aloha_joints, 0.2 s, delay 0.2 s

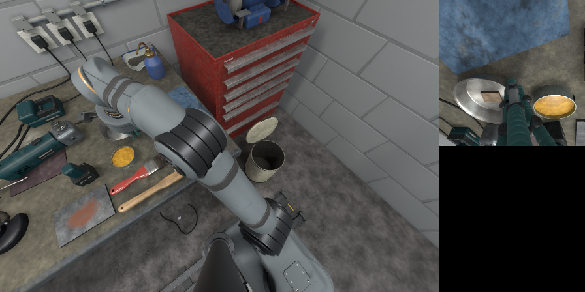R joints -86 -23 35 64 -18 72 65, -108 655 891, -13 31 -94, 37 -87 -33, 8. Torso joints 580. Base. Camera -24 220 1394, 26 37 -89, 82 -57 0
[-1.506, -0.394, 0.617, 1.114, -0.320, 1.260, 1.136, 0.06, 0.580, 0.000, 0.000, 0.000]

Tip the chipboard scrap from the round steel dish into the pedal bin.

[-1.511, -0.369, 0.572, 1.073, -0.357, 1.360, 1.123, 0.00, 0.580, 0.000, 0.000, 0.000]
